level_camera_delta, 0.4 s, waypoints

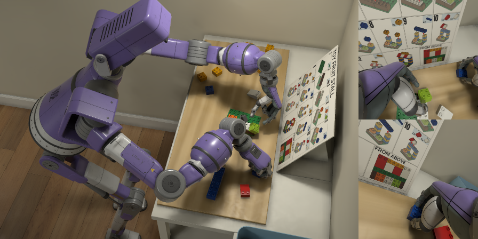R 207 1465 906, 0 100 0, 84 0 -54, 25, tips 14 27 124, 23 68 125, 5 68 125, -11 43 56. L 226 1402 1092, -59 73 -34, -80 -59 11, 29, tips 15 -16 124, 15 -77 125, 6 -44 74, -10 -40 66. Base. Camera 1498, -4 79 62, 100 5 0

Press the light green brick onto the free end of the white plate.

R500500500500500500485t503532487i499482495m500485494r500500500 L501504500499500502501t500500500i500500500m500500500r500500500 B500500500
